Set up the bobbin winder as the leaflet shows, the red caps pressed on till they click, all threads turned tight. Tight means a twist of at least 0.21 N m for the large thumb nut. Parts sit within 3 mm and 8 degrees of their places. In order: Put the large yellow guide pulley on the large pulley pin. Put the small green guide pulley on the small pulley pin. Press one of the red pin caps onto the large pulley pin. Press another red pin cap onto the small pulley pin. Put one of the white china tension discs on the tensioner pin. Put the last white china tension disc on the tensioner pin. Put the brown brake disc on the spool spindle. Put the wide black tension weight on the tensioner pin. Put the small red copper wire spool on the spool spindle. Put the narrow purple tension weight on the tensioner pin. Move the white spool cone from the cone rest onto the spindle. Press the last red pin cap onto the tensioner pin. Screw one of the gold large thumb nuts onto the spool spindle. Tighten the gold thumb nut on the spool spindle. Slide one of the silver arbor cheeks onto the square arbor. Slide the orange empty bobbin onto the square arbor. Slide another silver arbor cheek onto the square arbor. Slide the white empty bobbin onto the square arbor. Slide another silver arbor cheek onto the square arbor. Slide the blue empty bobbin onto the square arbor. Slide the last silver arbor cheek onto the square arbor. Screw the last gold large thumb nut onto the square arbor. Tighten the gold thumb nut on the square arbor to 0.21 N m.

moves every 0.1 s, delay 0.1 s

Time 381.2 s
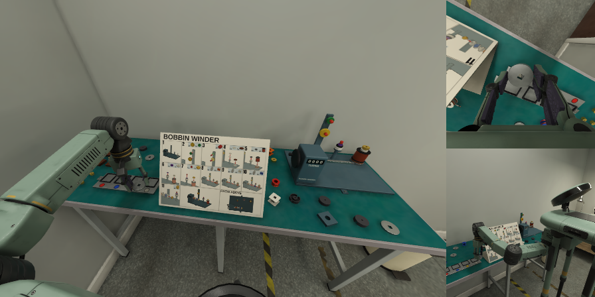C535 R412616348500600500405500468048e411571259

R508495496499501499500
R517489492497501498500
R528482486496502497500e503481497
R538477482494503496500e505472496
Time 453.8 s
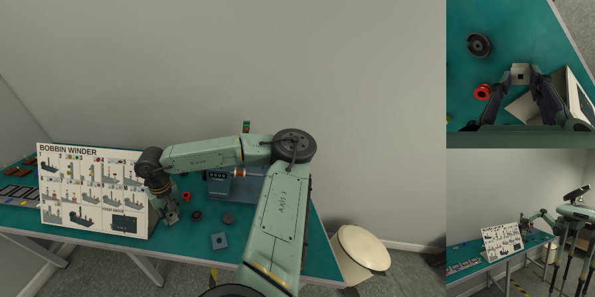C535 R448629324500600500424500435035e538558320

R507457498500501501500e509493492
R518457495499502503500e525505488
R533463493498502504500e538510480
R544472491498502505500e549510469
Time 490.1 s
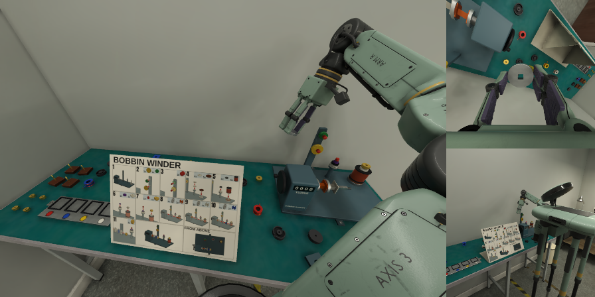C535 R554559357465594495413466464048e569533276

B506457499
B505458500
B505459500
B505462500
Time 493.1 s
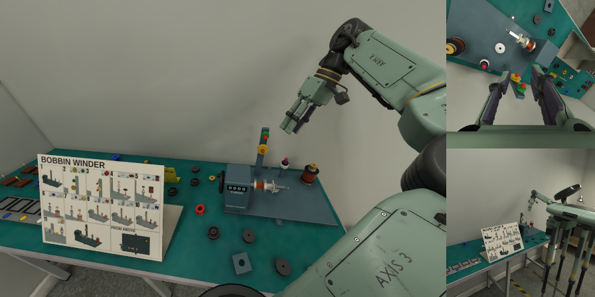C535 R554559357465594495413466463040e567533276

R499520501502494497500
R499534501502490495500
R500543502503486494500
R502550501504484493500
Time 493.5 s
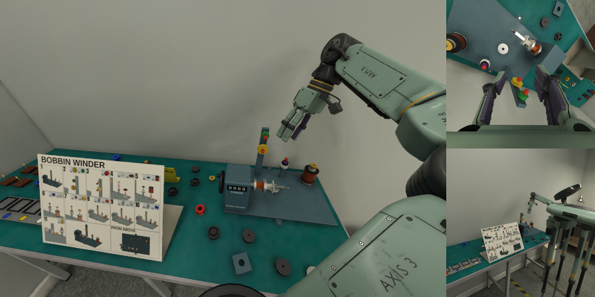C535 R554569357470595494416471454059e568535274

R503552501505483493500
R503550500504483493500
R505550500504483493500e512520497
R505549500504483492500e516530498
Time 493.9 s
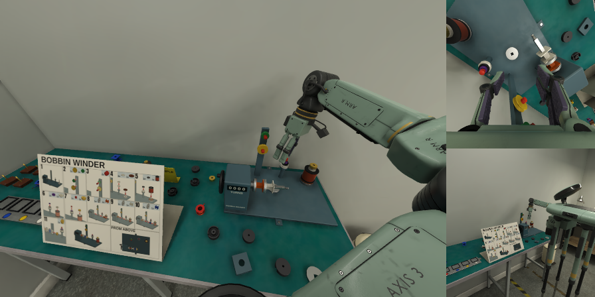C535 R555592358483598494430484431062e575543272

R504549500505482492500e516531498
R499544501505482492500e511523498
R495539500504484493500
R493540500504485494500
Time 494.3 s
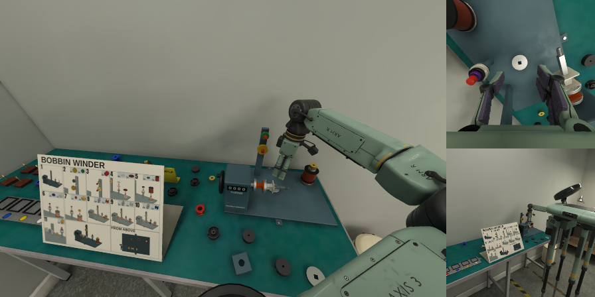C535 R555611358495600498448495415062e580554272

R494539500503488495500
R496533500
R498523500501498499500
R500511500
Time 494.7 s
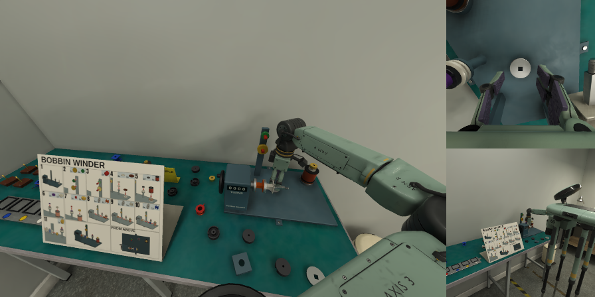C535 R554625358500600500458500409062e581559272

hold
R500500500
hold
R500502500
R500508500
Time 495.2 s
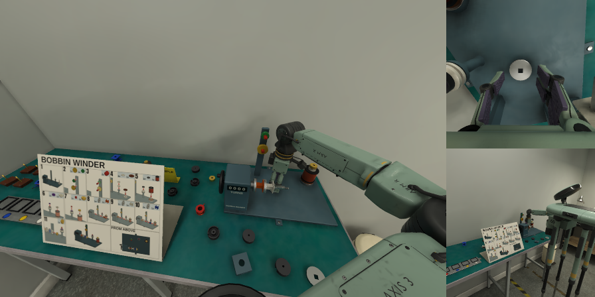C535 R554626358500600500458500409062e581559272

R500515500499500500500
R501517500
R500514500
R500507499
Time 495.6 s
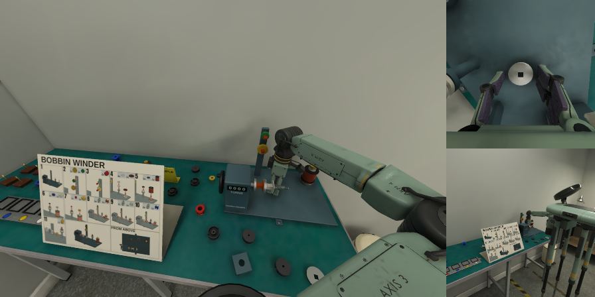C535 R554631358500600499458499409062e582561272

hold
hold
R500500500500500500478
hold
hold
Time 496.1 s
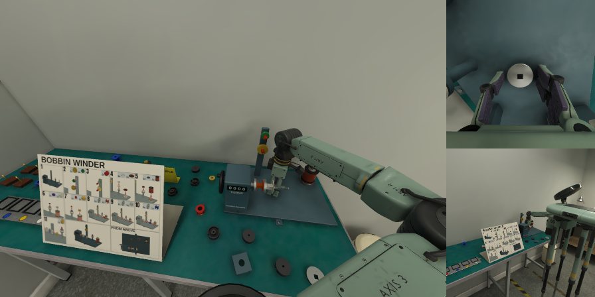C535 R554632358500600500457500409062e582562272

hold
hold
hold
hold
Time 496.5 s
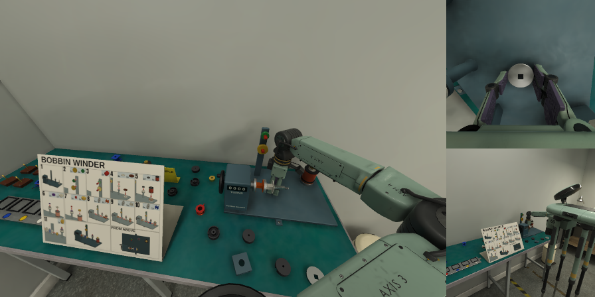C535 R554632358500600499457499409048e582562272

hold
hold
hold
R500491501
R500481501
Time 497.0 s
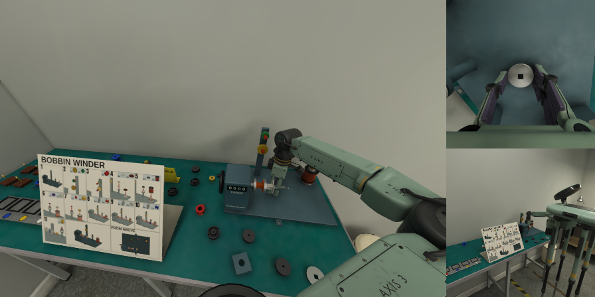C535 R554632358500600499457499409048e582562272

R500467500
R501457499501499500500
R502449498504497502500
R503448497507494504500
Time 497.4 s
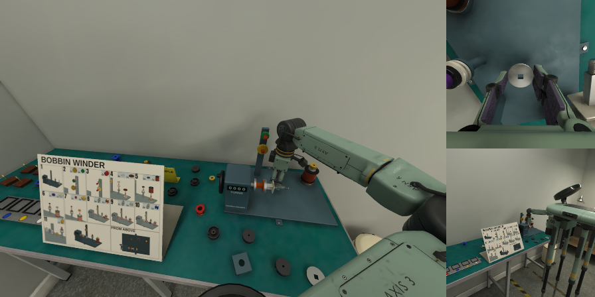C535 R554618358500600501458501409048e580554270

R506452494510491505500e506495473
R510460489512489507500
R516473481513488508500
R523484474513488508500
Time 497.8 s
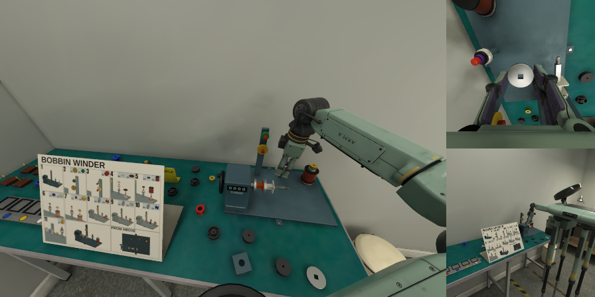C535 R557599354491598515470512405048e584555256

R527494469513487507500
R529498466512488507500
R530500466512488507500
R527500469511490507500
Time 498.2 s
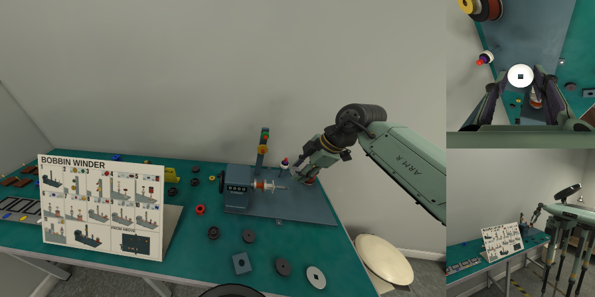C535 R568596341477593530485527405048e588568234

R520501477508492505500
R513500485505495503500
R506500493502497501500
hold
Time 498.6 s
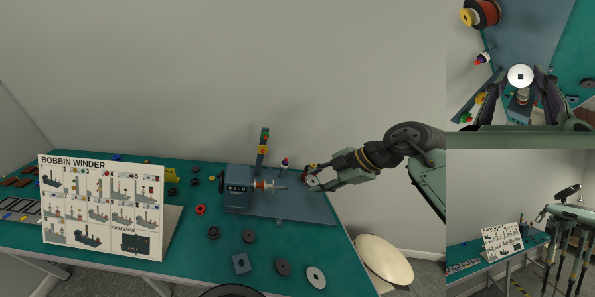C535 R575596333468587537492537407048e587576226

hold
hold
hold
R499501500501498500500
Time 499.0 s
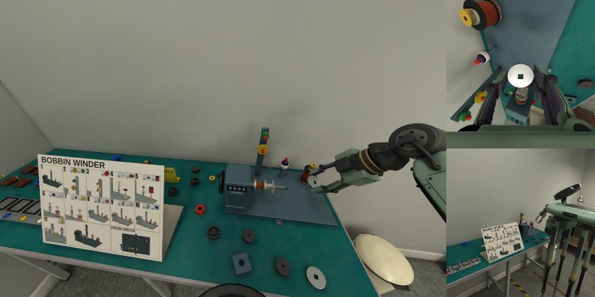C535 R576596332468587537493537407048e587576226

R498504499503495500500
R497507499505491500500e500511496
R496510499507488500500e499510492
R495511499510485501500e499514493
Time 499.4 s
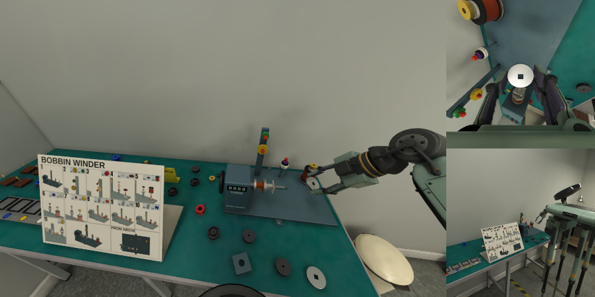C535 R574599332464585539504543410048e587580224

R494511498511483502500e500515492
R493512498513480503500e499517495
R493511498514478504500e499520497
R493511498516477506500e499521499
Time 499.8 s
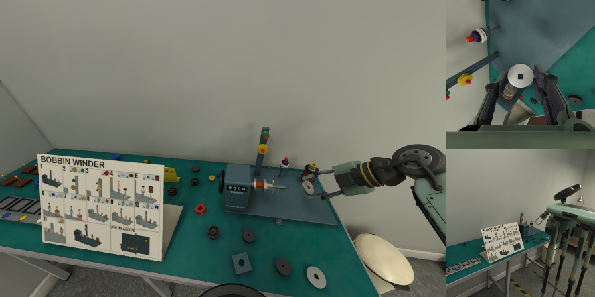C535 R572603331449576541525559423048e587586222

R493510498517476508500e500517504
R494509498517475510500e501516509
R495507499518474512500e502515516
R497506500517476514500e503512522
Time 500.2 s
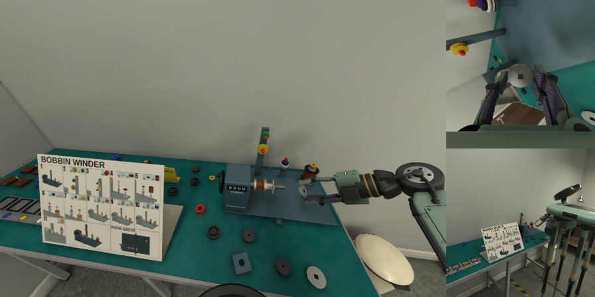C535 R569607330426557536538579452048e587594225

R498506500517476517500e503509526
R500506500516478519500e503507530
R504504501515481520500e502504532
R506504502513486519500e502500531
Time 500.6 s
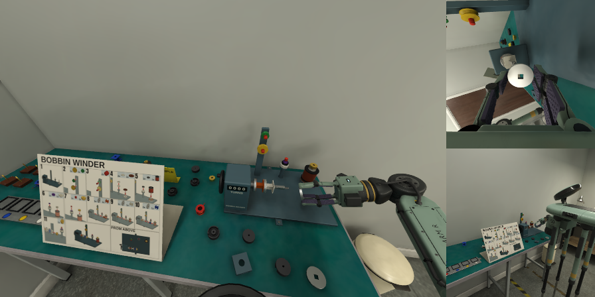C535 R569609330408532522528594479048e588597234

R508504502511491518500e502498528
R508504502509495515500e500498519
R508502502506498511500e500499515
R506502502504500508500e500499509
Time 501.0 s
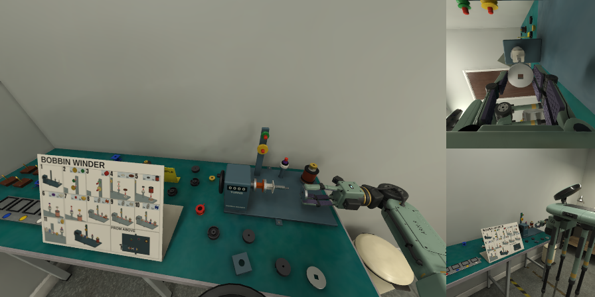C535 R572611331401506513506600496048e589597245

R504502501e500498504
R502501501501501502500
hold
hold
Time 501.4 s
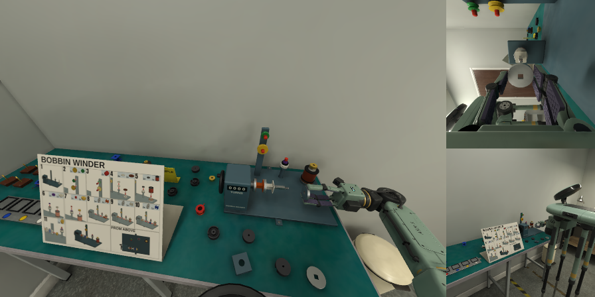C535 R574611332401500514500600499048e589596247

R492500504
R485501508
R479501510
R477500509
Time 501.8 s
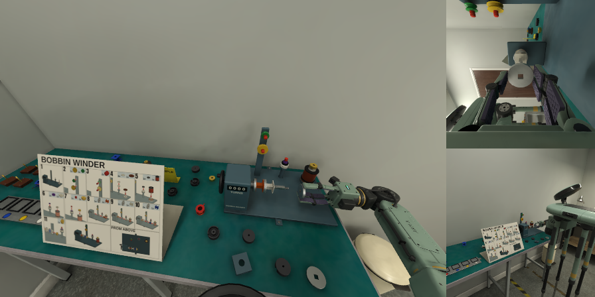C535 R569612335401500514500600499048e588597247

R481499506500500499500
R487500503
R491500501
R492500501
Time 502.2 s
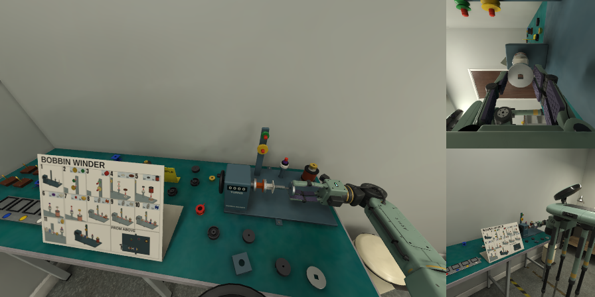C535 R563612336401501513501600499048e589597246

R492500501
R492500501
R492500501
R492500501e500499498
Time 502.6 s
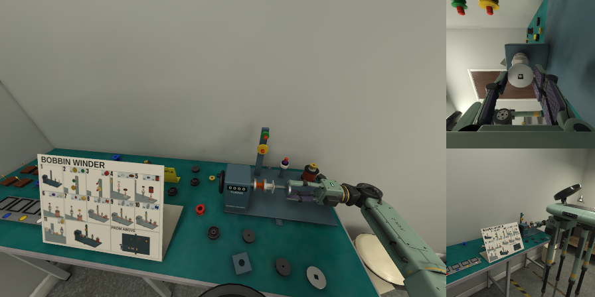C535 R559612337401501514500600499048e588598245

R491500501e501497500
R489500501
R484500502
R480500502
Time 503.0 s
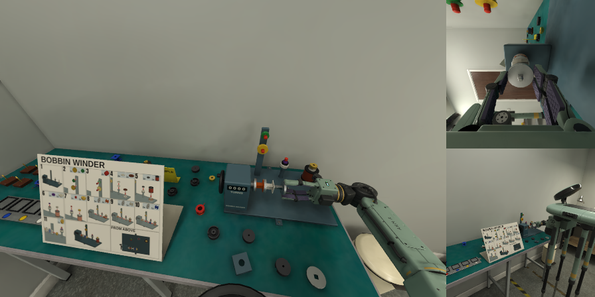C535 R555611337401501514501600499048e589597244

R480500502
R484500502
R491500501
R496500500
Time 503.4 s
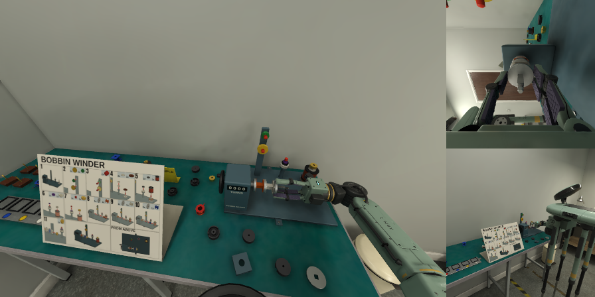C535 R548611338401501514500600499048e588598243

hold
hold
R499500500500500500513
hold
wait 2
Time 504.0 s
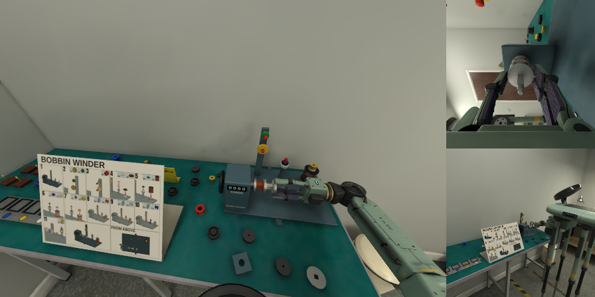C535 R547611338401501514500600499052e588598243

hold
hold
R505500499
R514500498
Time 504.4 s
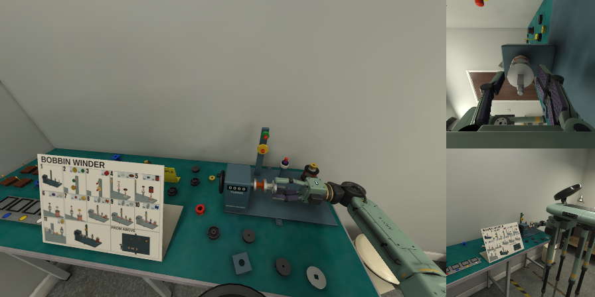C535 R548611338401501514500600499061e588598243

R527500497
R538500496e501496510
R539497495500499497500e501489510
R530490495500498491500
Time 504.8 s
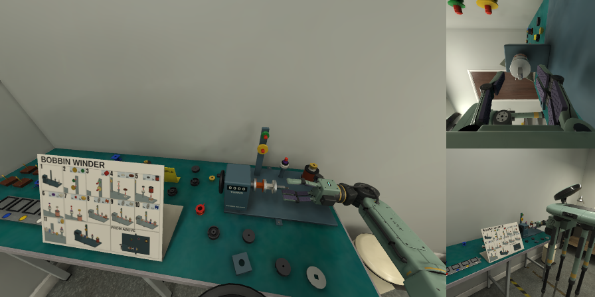C535 R560611337401501514501600499061e589597244

R515484496501498485500
R499481498500497481500
R489480499500497480500
R485480500500497480500
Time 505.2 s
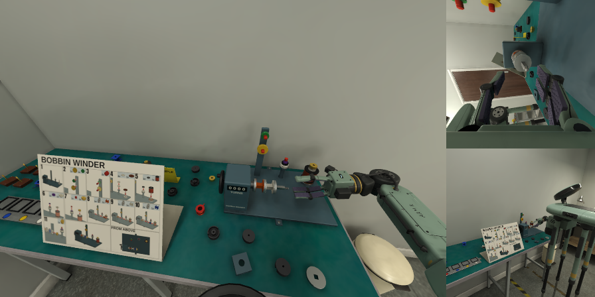C535 R563604335404526510526597500061e589582245

R484481500501497481500
R482482500501496481500e495459498
R479483501502494481500e493459501
R478485501503493481500e492463503
